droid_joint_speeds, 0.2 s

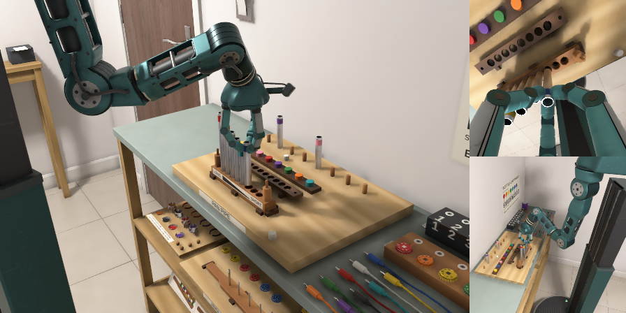R joints 51 2 111 35 -92 124, 338 -216 157, 0 0 -100, -97 -22 0, 8, tips 0 -12 150, 11 6 150, -11 6 150. Torso joints 845. Base. Camera -360 -800 573, 67 60 -44, 65 -76 -5

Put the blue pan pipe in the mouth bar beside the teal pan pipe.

[0.00, -0.03, -0.09, 0.00, 0.10, -0.07, 0.76, 0.000, 0.000, 0.000, 0.000, 0.000, 0.000, 0.000, 0.000, 0.000, 0.000, 0.000, 0.000, 0.00]
